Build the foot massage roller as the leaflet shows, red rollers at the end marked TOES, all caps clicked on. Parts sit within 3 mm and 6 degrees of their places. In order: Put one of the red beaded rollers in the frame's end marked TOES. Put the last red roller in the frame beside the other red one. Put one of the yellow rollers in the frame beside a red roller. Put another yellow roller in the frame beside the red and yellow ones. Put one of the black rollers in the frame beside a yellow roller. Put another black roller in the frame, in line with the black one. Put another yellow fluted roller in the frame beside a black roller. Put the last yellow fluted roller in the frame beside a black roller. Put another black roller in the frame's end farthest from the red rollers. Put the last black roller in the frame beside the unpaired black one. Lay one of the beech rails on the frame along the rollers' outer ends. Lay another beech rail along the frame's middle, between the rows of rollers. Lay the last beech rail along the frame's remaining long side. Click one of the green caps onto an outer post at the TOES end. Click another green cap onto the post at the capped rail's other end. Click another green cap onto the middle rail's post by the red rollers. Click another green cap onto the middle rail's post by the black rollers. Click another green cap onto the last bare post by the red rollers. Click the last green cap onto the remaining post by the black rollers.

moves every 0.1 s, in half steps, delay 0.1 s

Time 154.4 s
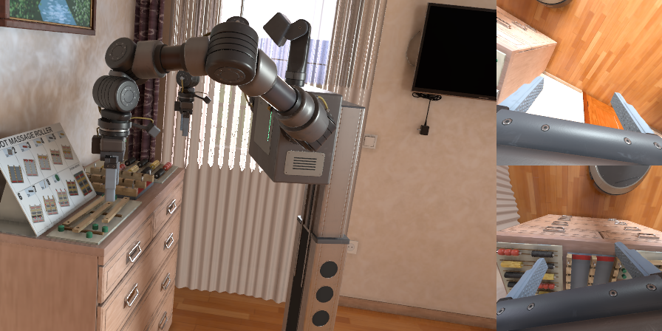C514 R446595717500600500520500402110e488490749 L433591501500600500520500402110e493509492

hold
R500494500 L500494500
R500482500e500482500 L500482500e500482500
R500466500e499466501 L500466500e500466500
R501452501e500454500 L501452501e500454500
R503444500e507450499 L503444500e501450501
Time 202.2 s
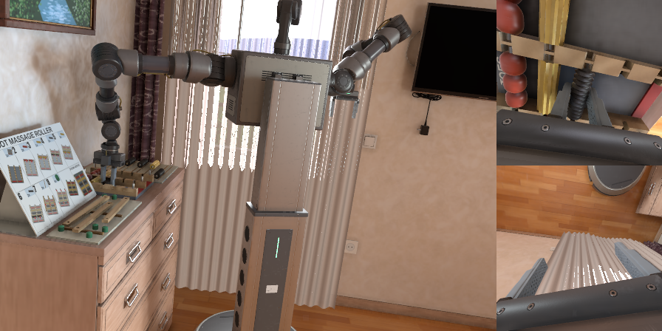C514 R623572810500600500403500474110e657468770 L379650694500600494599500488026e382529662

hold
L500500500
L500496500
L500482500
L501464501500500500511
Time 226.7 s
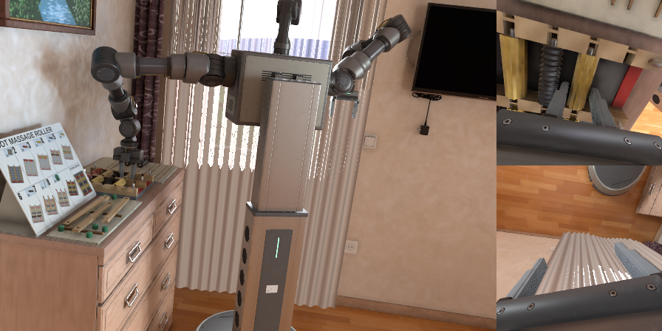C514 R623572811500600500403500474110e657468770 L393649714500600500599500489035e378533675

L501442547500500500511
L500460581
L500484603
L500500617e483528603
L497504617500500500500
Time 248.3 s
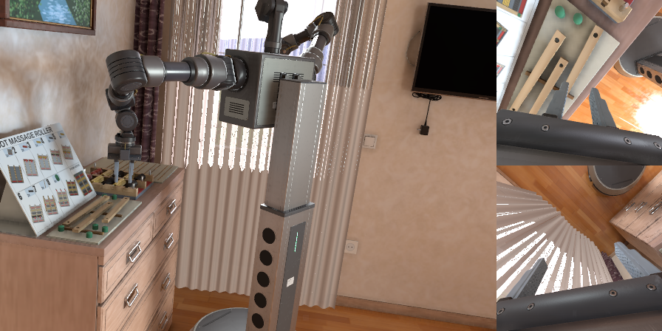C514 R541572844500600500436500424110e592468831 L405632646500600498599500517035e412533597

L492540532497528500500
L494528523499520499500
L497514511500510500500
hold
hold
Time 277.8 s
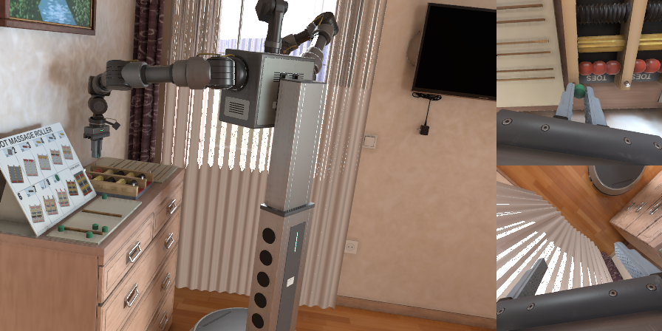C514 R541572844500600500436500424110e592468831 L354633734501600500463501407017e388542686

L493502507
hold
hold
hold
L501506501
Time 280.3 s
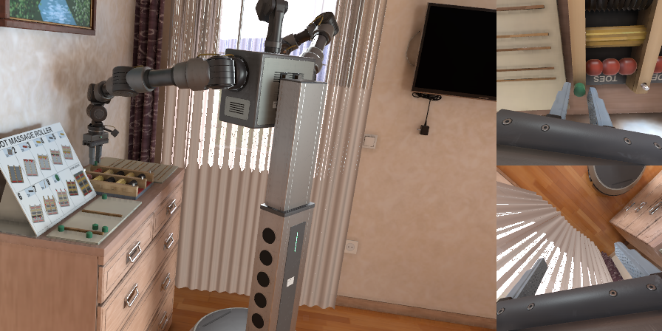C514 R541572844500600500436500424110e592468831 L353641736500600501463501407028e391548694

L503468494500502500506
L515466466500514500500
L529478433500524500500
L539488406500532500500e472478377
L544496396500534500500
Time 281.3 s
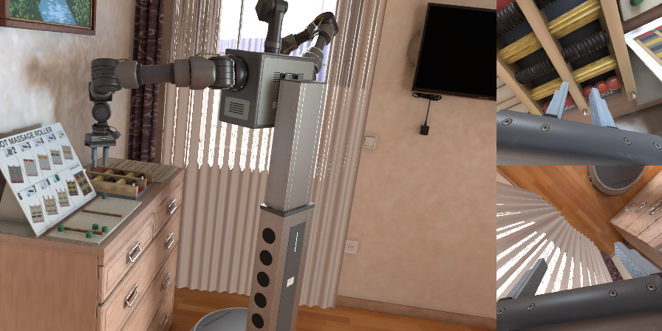C514 R541572844500600500436500424110e592468831 L370634698500600500426500432034e386539646

L545500395499534499500e525486400
L544500396499534499500e531484400
L544502399499532499500
L539506411500526500500
L534512425500518500500
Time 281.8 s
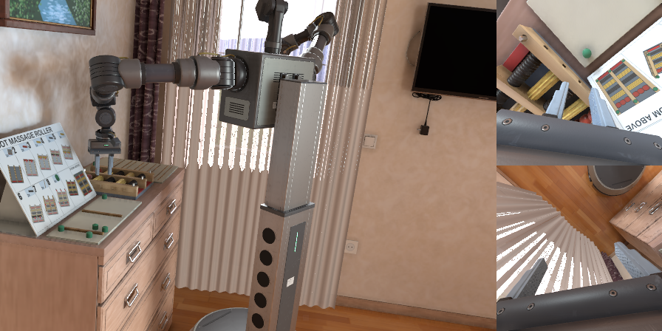C514 R541572844500600500436500424110e592468831 L381635673500600500410500456034e395536621

L522524451
L510532473499504499500
L504524490
L501510499500500500500
hold
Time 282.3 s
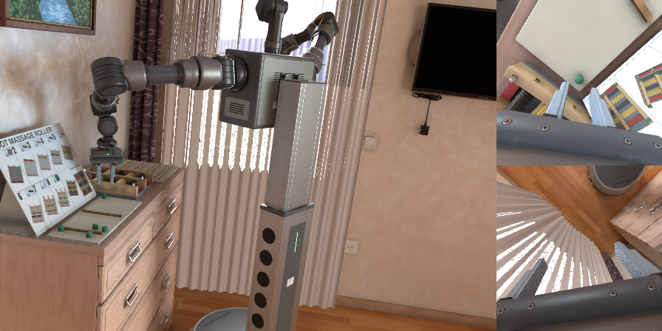C514 R541572844500600500436500424110e592468831 L384640665500600499408500460034e398538616

hold
hold
hold
L497514500
L497532500
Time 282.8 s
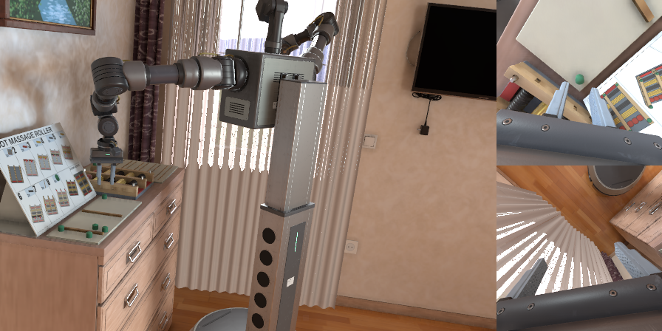C514 R541572844500600500436500423110e592468831 L384640665500600500408500460034e398538616

L497548500
L499554501
L500546500
L500534500
L500518500
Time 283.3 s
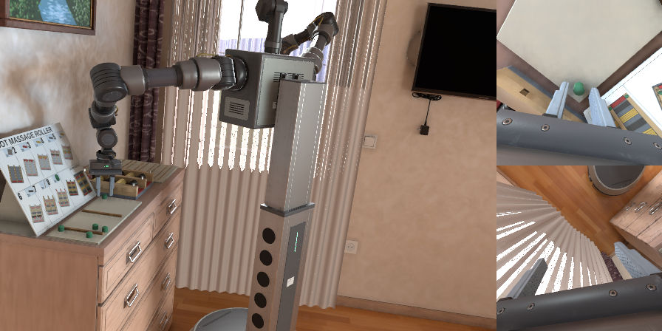C514 R541572844500600500436500423110e592468831 L384652666500600500408500460034e396543620

hold
hold
L500498500500500500466
hold
hold
hold
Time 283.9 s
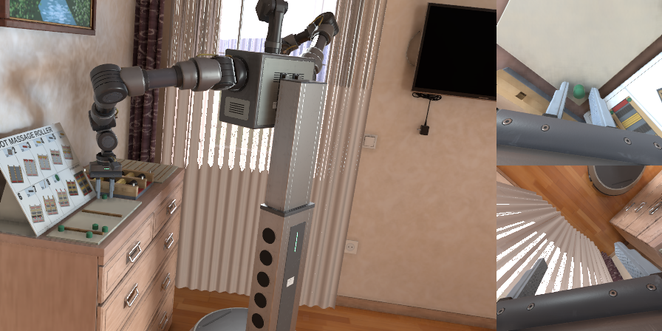C514 R541572844500600500436500424110e592468831 L384653666500600500408500460032e396544620

hold
hold
L500498500
L500482500
L500462500
L500436503
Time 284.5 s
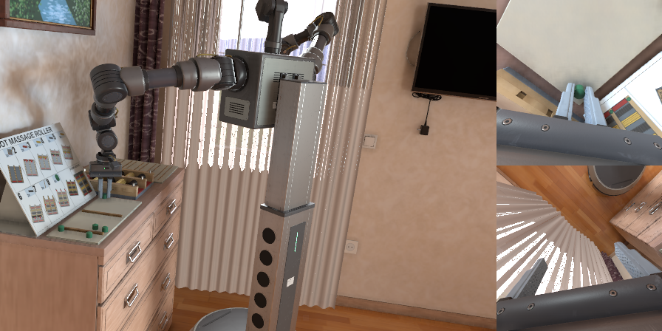C514 R541572844500600500436500424110e592468831 L384652666500600500408500460017e396543620

L506420511e502460487
L519426540e490472513
L533446571e475486544
L540470592
L542482601
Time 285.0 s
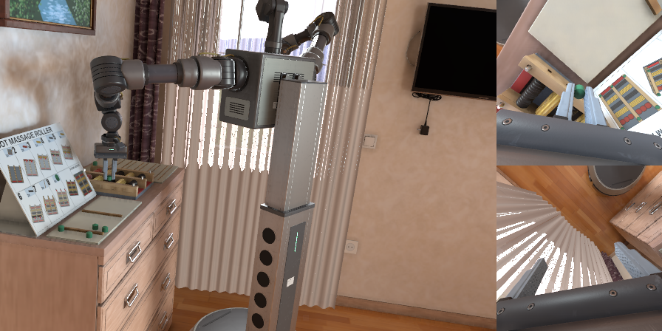C514 R541572844500600500436500424110e592468831 L387635673500600500408500460017e395537620

L544492600
L545496598
L545498598501500499500
L547498600e480508609
L547500600e484494619
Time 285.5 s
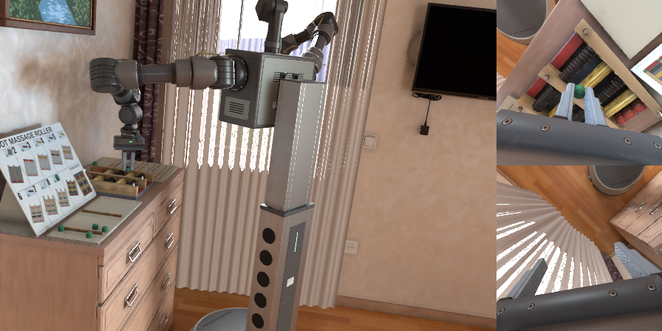C514 R541572844500600500436500424110e592468831 L398633698500600500408500460017e387540644

L544500600e491488623
L544500597e498494613
L541500588
L532500570
L522498548
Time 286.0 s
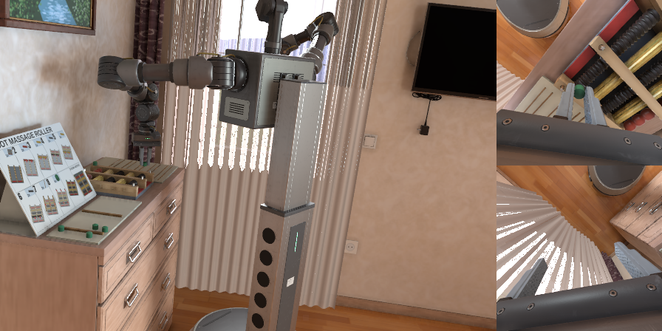C514 R541572844500600500436500424110e592468830 L409633723500600500408500460017e385539674

L511500523
hold
L500500500
hold
hold
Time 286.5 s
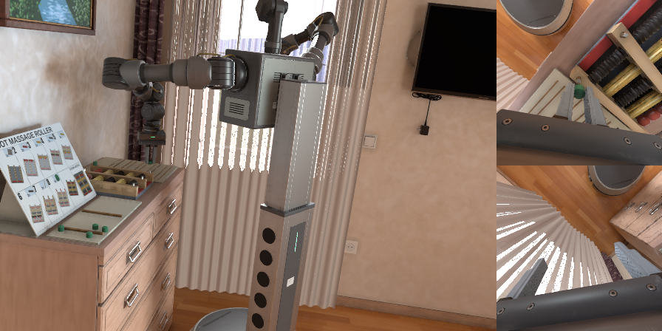C514 R541572844500600500436500423110e592468830 L412633730500600500408500460017e386540681

L503506497
L506514494
L503524494
L500532497
L500534500
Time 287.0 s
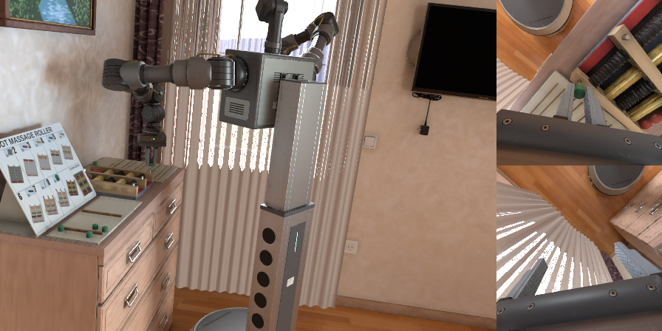C514 R541572844500600500436500424110e592468830 L413635729500600500408500460017e386542681

L500532500
L500528500
L500524500
L501516499
L500514500
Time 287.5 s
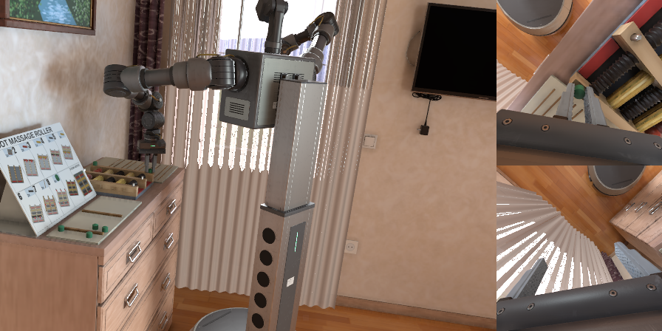C514 R541572844500600500436500423110e592468831 L413642729500600500408500460017e387547681

L500504500
L500494500
L500492500
hold
hold
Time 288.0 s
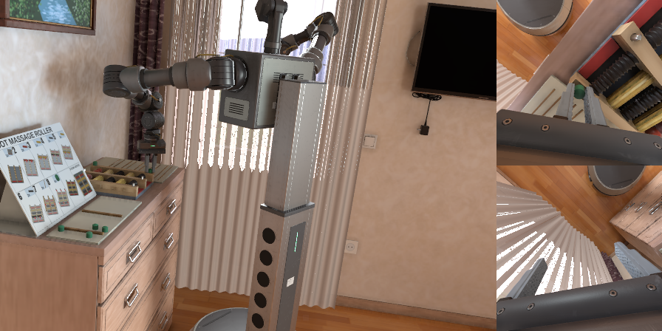C514 R541572844500600500436500424110e592468830 L413642729500600500408500460017e387547681

hold
hold
L500492500500500500511
hold
hold
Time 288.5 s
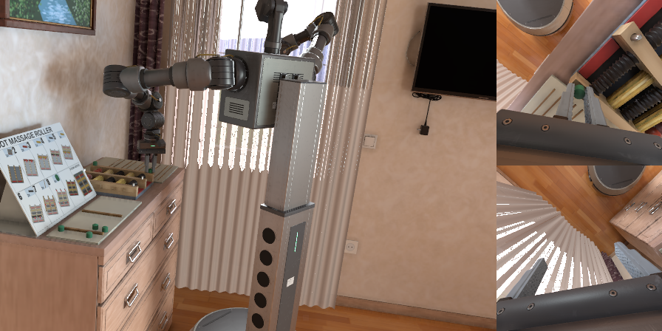C514 R541572844500600500436500424110e592468830 L413642729501600500408500460017e387547681

hold
hold
hold
L500490500e499486504
L500472500
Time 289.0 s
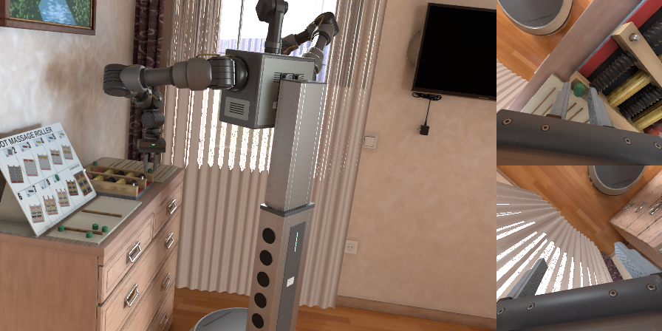C514 R541572844500600500436500424110e592468831 L413641729500600500408500460028e387546680

L493462479500500500506
L481470443
L467484412
L459496395
L458500391
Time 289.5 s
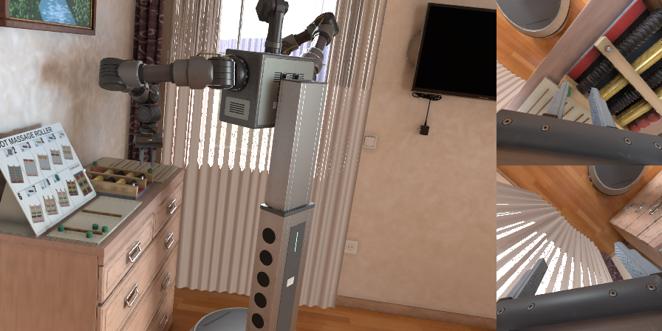C514 R541572845500600500436500423110e592468831 L409634720500600500408500460034e385540670

L459500392e509486383
L460500393e516482381
L463500393
L466500391
L469500388
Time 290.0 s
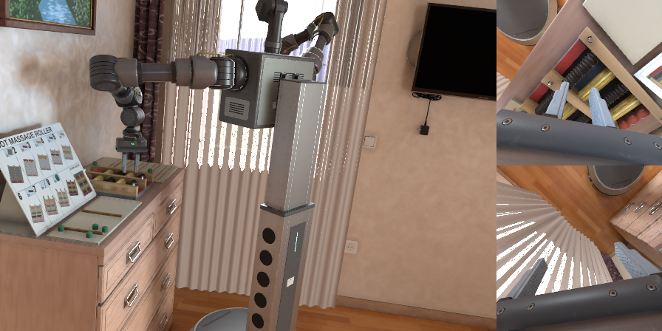C514 R541572844500600500436500424110e592468831 L399634692500600500408501460034e388537638

L472500385
L477500385
L483500385
L489498385
L496498387
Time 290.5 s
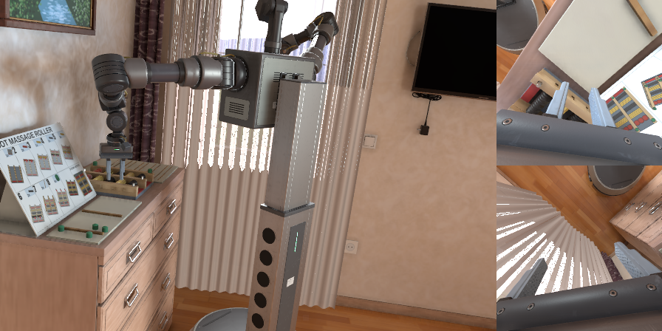C514 R541572844500600500436500423110e592468831 L392635662501600500408501460034e401535610

L499500384
L503500385
L509500386
Re500500500 L513500384e579490437
L516498384e579492443
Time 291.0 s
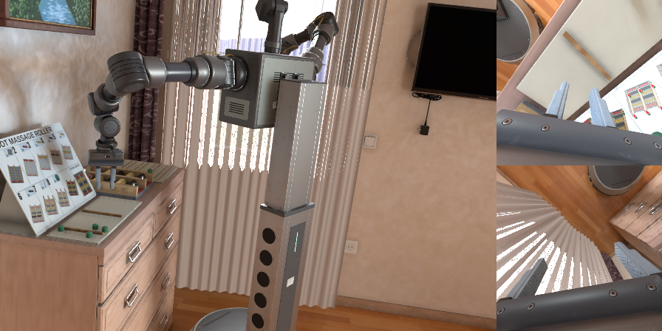C514 R541572844500600500436500424110e592468831 L392634633501600500408501460034e419531590

L516498387e573492454
L517500386e568488461
L514504394499500501500e558490468
L513508407
L509518429
